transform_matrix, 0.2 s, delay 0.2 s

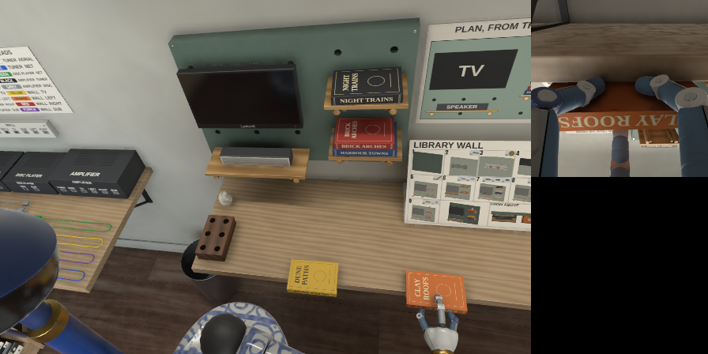R 356 -512 8, 100 2 -1, -1 87 50, 33, tips 0 -26 147, 24 14 147, -16 11 143. Base. Camera -195 -310 1186, 63 27 -73, 20 -96 -18
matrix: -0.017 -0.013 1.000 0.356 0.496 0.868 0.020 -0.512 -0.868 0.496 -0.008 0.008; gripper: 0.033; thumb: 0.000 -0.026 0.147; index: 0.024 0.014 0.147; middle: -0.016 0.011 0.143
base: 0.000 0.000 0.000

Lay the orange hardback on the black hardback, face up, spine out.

matrix: -0.015 -0.015 1.000 0.354 0.494 0.869 0.020 -0.512 -0.869 0.494 -0.006 0.021; gripper: 0.017; thumb: 0.000 -0.013 0.142; index: 0.012 0.014 0.144; middle: -0.002 0.001 0.135
